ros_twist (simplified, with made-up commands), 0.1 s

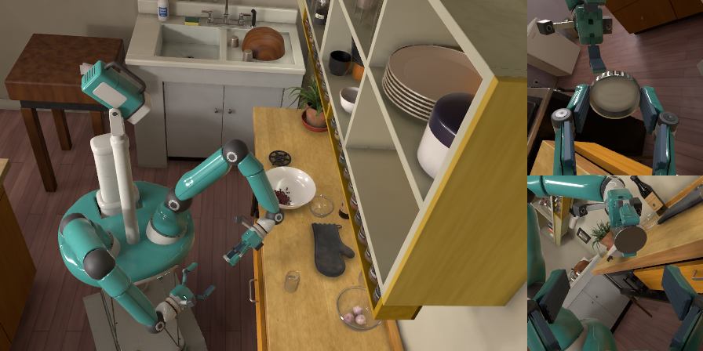R 404 170 136, -38 91 16, 62 38 -69, 96. L 379 282 139, 25 -87 -42, -75 10 -65, 54. Camera 1314 -213 1585, -61 39 -69, 45 89 10

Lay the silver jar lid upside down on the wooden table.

right_twist: {linear: {x: -0.041, y: -0.096, z: 0.029}, angular: {x: -0.72, y: -0.93, z: 0.26}}
right_gripper: {position: 0.096}
left_twist: {linear: {x: -0.057, y: 0.241, z: -0.073}, angular: {x: 1.03, y: -0.04, z: -0.46}}
left_gripper: {position: 0.045}
